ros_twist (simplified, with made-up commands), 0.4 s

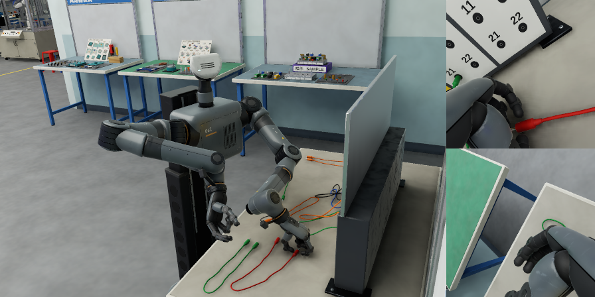R 527 -346 204, 97 -9 -24, -25 -52 -82, 37, tips 17 20 124, 26 73 124, 6 74 125, -13 40 67. L 587 -85 -1, 1 1 -100, -88 -47 -1, 12, tips 18 -26 107, 26 -66 109, 6 -44 75, -13 -40 66. Base. Camera 1314 -1063 921, -69 62 -39, 69 72 -6

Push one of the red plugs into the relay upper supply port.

right_twist: {linear: {x: 0.000, y: 0.000, z: 0.000}, angular: {x: 0.00, y: 0.00, z: 0.00}}
right_gripper: {position: 0.036}
right_thumb: {thumb_x: 0.000, thumb_y: 0.000, thumb_z: 0.000}
right_index: {index_x: 0.000, index_y: 0.000, index_z: 0.000}
right_middle: {middle_x: 0.000, middle_y: 0.000, middle_z: 0.000}
right_ring: {ring_x: 0.000, ring_y: 0.000, ring_z: 0.000}
left_twist: {linear: {x: 0.000, y: 0.000, z: 0.000}, angular: {x: 0.00, y: 0.00, z: 0.00}}
left_gripper: {position: 0.005}
left_thumb: {thumb_x: 0.000, thumb_y: -0.005, thumb_z: -0.001}
left_index: {index_x: -0.001, index_y: 0.016, index_z: -0.001}
left_middle: {middle_x: 0.000, middle_y: 0.000, middle_z: 0.000}
left_ring: {ring_x: 0.000, ring_y: 0.000, ring_z: 0.000}
cmd_vel: {linear: {x: 0.000, y: 0.000}, angular: {z: 0.000}}
